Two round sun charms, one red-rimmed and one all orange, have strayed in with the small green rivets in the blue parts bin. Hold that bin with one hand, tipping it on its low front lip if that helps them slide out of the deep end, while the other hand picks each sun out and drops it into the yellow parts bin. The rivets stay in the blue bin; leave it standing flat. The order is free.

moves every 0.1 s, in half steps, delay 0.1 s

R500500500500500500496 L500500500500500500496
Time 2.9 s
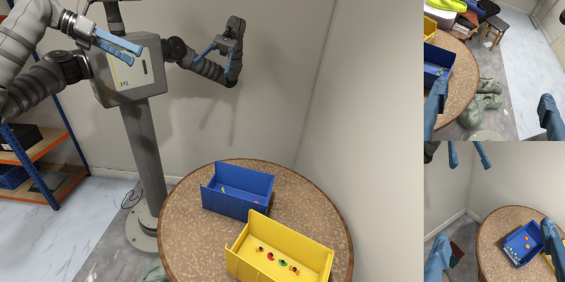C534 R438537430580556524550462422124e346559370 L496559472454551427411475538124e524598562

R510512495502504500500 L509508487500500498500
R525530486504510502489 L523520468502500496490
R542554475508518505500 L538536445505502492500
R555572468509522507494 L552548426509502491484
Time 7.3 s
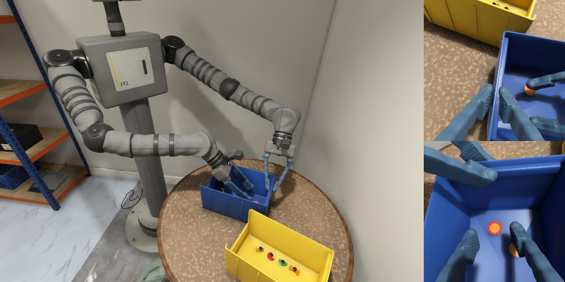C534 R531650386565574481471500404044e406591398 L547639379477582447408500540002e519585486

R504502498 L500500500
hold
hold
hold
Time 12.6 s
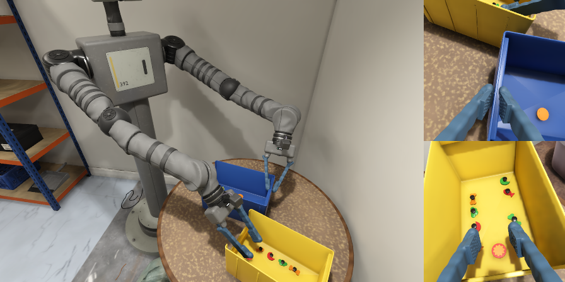C534 R525647334557570458440500420040e419580403 L547639379477582447408500540002e519585486

hold
hold
hold
hold
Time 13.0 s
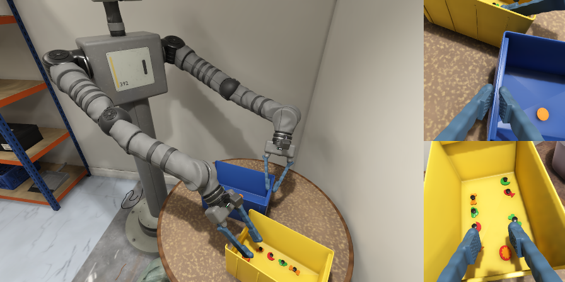C534 R526647334557570458440500420040e419580403 L547639379477582447408500540002e519585486

R493478508
R487458515
R476438526502498502500
R470422544502494502500
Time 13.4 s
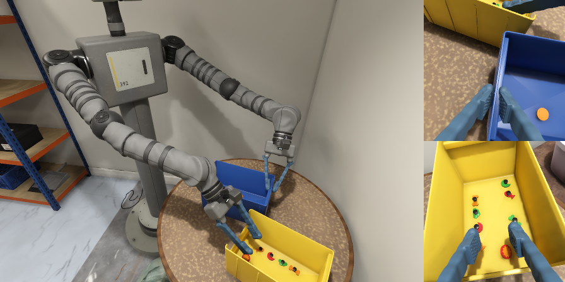C534 R524642336557570457440500420040e411580396 L547639379477582447408500540002e519585486

R469414564502488504500
R469416586504482506500
R474430604504478506497
R481446619505474508500
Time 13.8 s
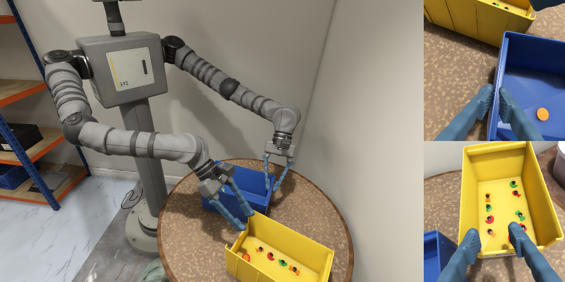C534 R519628348559572463447499415040e398576385 L547639379477582447408500540002e519585486

R486468627505470510496
R494484632505466510500
R497504634505464510500
R500520632505466510500
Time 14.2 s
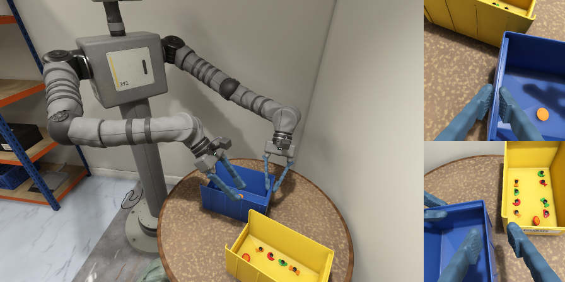C534 R518624370561575475463499407036e395573382 L547639379477582447408500540002e519585486

R500542624505468510500
R499566610505472510500
R499586590505476508500
R499598564504482504497
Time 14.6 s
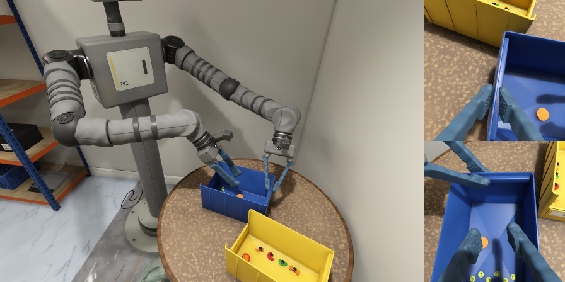C534 R518634389560579487479499402036e397577384 L547639379477582447408500540002e519585486

R499596540
R498586522502494502500
R499564512
R500538504
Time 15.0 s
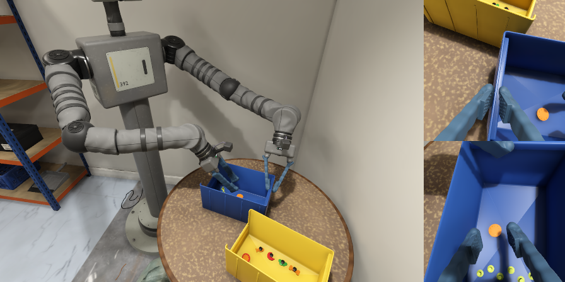C534 R518648394559580491484500401033e397585388 L547639379477582447408500540002e519585486

R500516500
hold
hold
hold
hold
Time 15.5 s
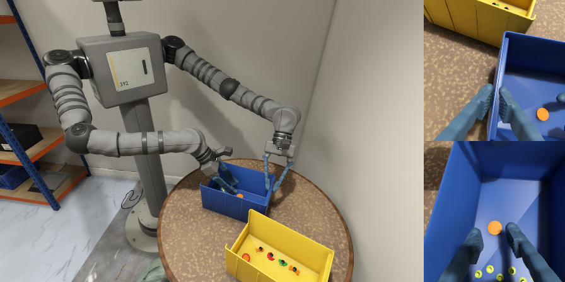C534 R518650394559580491484500401033e398586388 L547639379477582447408500540002e519585486

hold
R512516499
R524532496498500498500
R534544497
R535544495
R528538496
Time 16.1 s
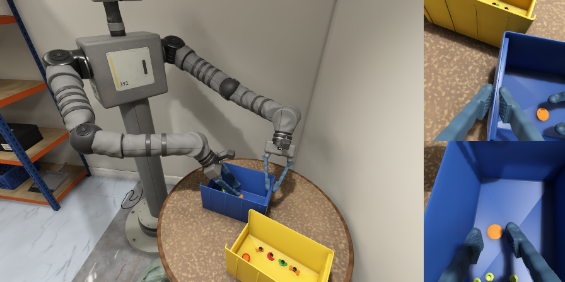C534 R522655394559580490484500401033e402589393 L547639379477582447408500540002e519585486

R520530496
R514518497
hold
hold
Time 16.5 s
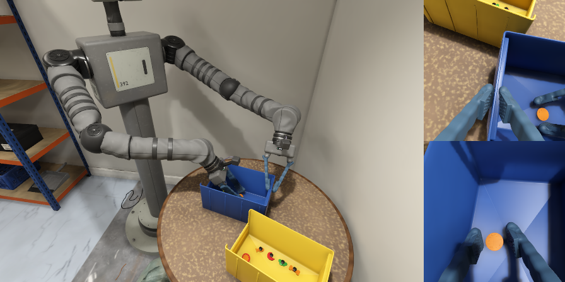C534 R525660393559580490484500401033e405591396 L547639379477582447408500540002e519585486

R500500500500502500489
hold
hold
hold
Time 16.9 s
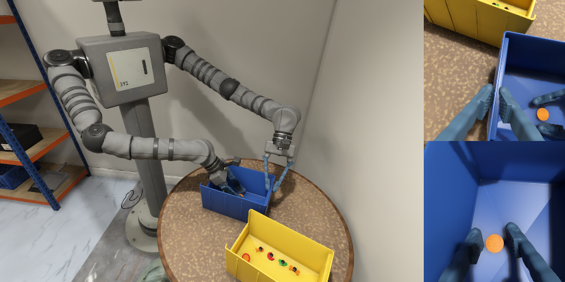C534 R525660393559580490484500401024e405591396 L547639379477582447408500540002e519585486

R500496500500500500496
R500480500
R500458500
R500436498
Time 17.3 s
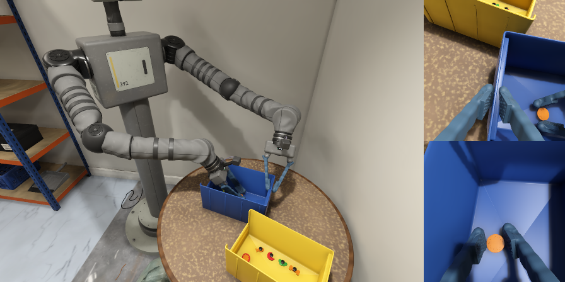C534 R525659393559580490484500401024e405589395 L547639379477582447408500540002e519585486

R500428500
R500446500
R500470500
hold
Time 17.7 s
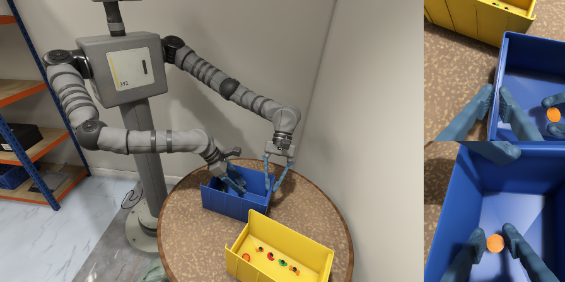C534 R525649393559580490483500401024e404584392 L547639379477582447408500540002e519585486

hold
hold
hold
R498468498
R497436492500500498500
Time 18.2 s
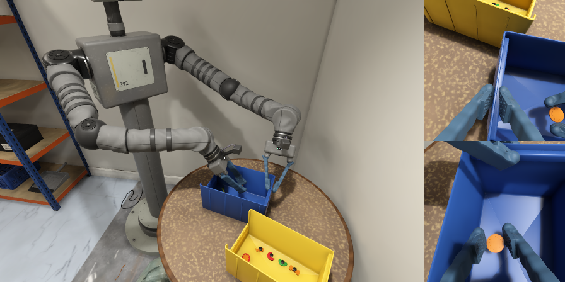C534 R525648393559580490484500401024e404584392 L547639379477582447408500540001e519585486

R490406475498504496500
R481396458498506494500
R471402432497512490500
R463418411497516486500
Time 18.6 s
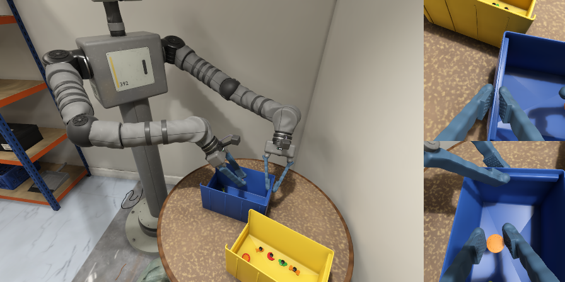C534 R523633388561578488481499402024e399576385 L547639379477582447408500540002e519585486

R456446392495520484500
R453470380495520482500
R460492372493520481500
R470510369493522481500
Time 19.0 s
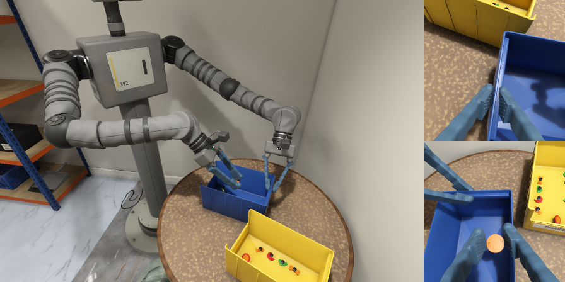C534 R516624370566572479470499404024e388576380 L547639379477582447408500540002e519585486

R494530373493520481500
R515548381495518484500
R540562395495514488500
R559570410497510492500
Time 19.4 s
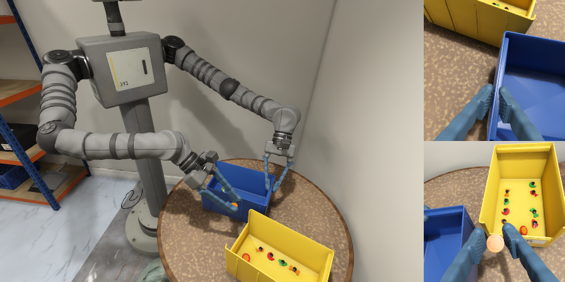C534 R515629349570564470460500408024e388582382 L547639379477582447408501540001e519585486

R566568431
R564564449498504496500
R555550464
R544540477498502498516
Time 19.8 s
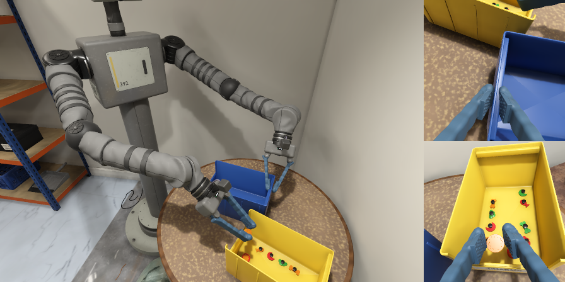C534 R526640337571562467458501409024e406584393 L547639379477582447408500540001e519585486

R529524488
hold
hold
hold
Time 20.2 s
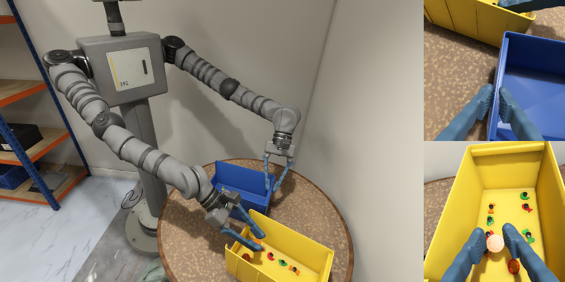C534 R530644335572561467457501410035e415582401 L547639379477582447408500540001e519585486

R502500500
hold
hold
hold
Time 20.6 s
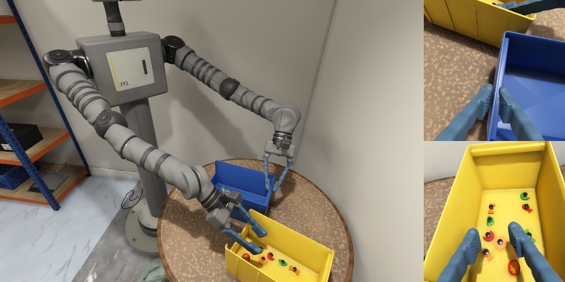C534 R530644335571561466457501410040e416582401 L547639379477582447408500540001e519585486

hold
R488484505 L500500500500500500540
R471472514 L500500500500500500540
R450462522 L500500500500500500540
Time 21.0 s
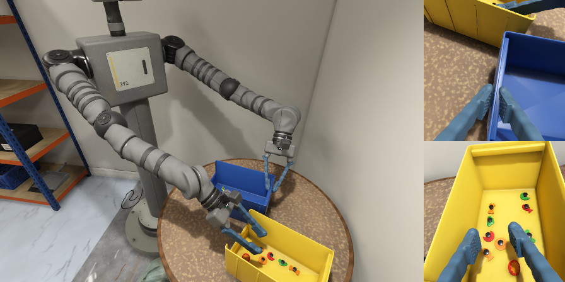C534 R530642336571561466457500410040e410583396 L547639379477582447408500540002e519585486

R439454531500500500500 L500500500500500500540
R431444537 L500500500500500500540
R425438538 L500500500500500500529
R421434540
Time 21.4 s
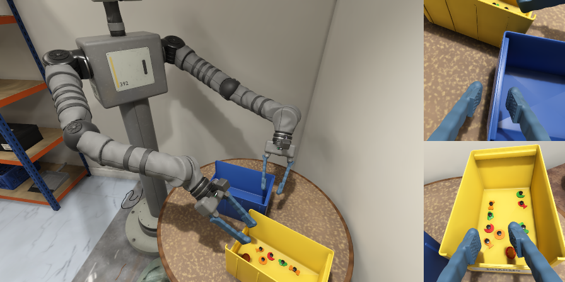C534 R520634340571561465456500410040e391583384 L547639379477582447408500540049e519585486

R421432540502498502505
R423430540 L502488504
R426430542500500500511 L505472508
R432436543500500500500e428466472 L509450517
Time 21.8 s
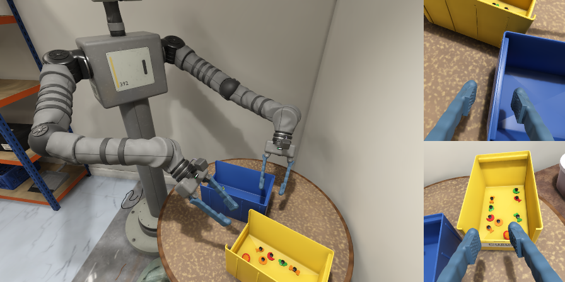C534 R507623347571561466457500410050e375579377 L547638380477582447408500540050e520585487

R439440539500500500505 L510432523
R449448534 L505416533
R460456529502498502500 L501406540
R474470520 L491410543e530486547
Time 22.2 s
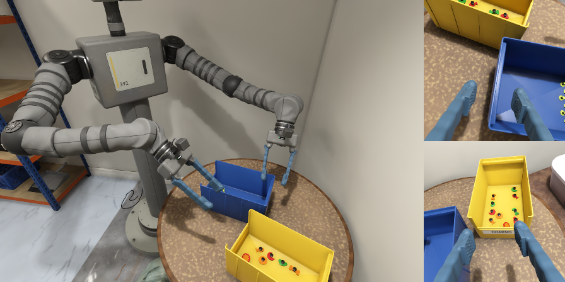C534 R497613354571561465456500410056e366574373 L549626384478582447408501540050e525582493

L483422541
R496496504 L484450529
hold
hold
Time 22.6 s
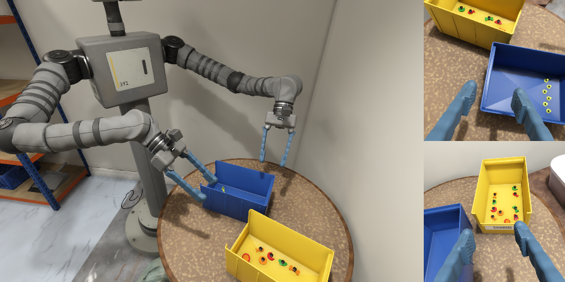C534 R494610355571561466457500410056e364573373 L547614390478582447408501539050e529581499

hold
hold
hold
hold
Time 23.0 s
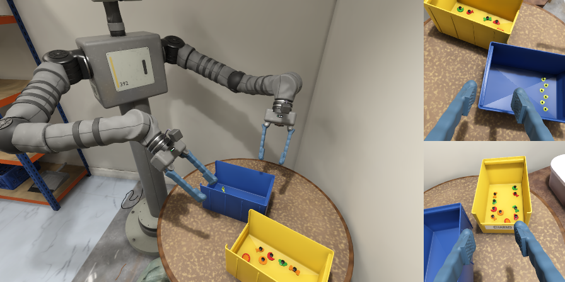C534 R494610355571562466457500410056e364573373 L546614390477582447408500540050e529581499

hold
hold
hold
hold
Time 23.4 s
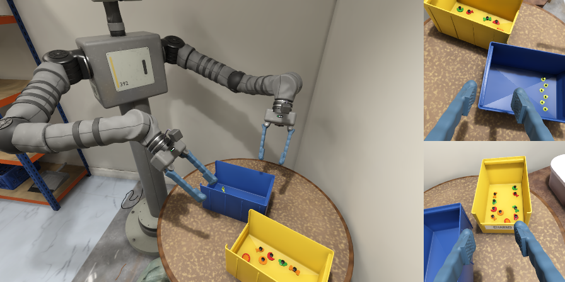C534 R494610355571562466457500410056e364573373 L546614390477582447408500540050e529581499

done
